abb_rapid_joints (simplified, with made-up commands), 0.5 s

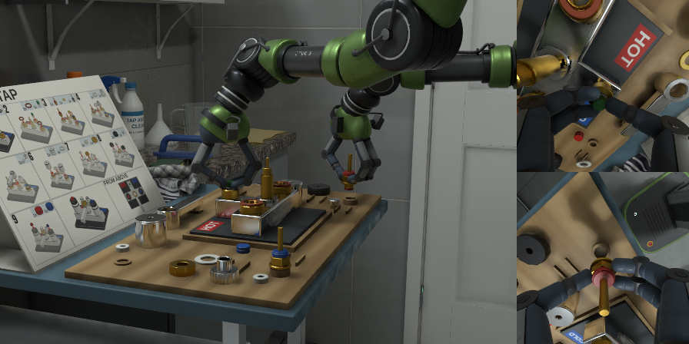R joints -9 -21 108 -28 -57 -133, 380 -217 61, 0 1 -100, -87 48 0, 20, tips 0 -19 129, 12 18 131, -12 18 131. L joints -31 18 69 -34 -71 -114, 550 -2 77, -6 -1 -100, 88 47 -6, 5, tips 0 11 128, 12 -12 131, -12 -11 130. Torso joints 821. Base. Camera 53 1174 379, 34 -92 -21, -94 -35 0
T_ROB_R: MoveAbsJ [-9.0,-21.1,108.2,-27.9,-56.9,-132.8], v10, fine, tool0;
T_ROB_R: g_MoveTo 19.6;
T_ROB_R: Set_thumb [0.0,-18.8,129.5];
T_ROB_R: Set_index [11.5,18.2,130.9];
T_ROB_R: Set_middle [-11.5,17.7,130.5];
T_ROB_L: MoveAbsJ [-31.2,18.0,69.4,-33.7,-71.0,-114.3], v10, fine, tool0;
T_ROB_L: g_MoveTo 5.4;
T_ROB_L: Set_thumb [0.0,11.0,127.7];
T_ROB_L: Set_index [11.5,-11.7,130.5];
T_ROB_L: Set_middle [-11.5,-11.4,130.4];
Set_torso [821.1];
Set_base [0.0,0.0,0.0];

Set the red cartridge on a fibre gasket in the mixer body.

T_ROB_R: MoveAbsJ [-25.2,-13.2,112.7,-22.0,-65.7,-144.8], v300, fine, tool0;
T_ROB_R: g_MoveTo 4.5;
T_ROB_R: Set_thumb [0.0,-13.8,126.6];
T_ROB_R: Set_index [11.5,13.2,128.9];
T_ROB_R: Set_middle [-11.5,13.6,128.5];
T_ROB_L: MoveAbsJ [-29.6,15.9,77.3,-32.2,-75.2,-119.3], v80, fine, tool0;
T_ROB_L: g_MoveTo 28.8;
T_ROB_L: Set_thumb [0.0,27.3,129.7];
T_ROB_L: Set_index [11.5,-25.3,130.5];
T_ROB_L: Set_middle [-11.5,-26.0,130.4];
Set_base [0.0,-0.1,0.0];
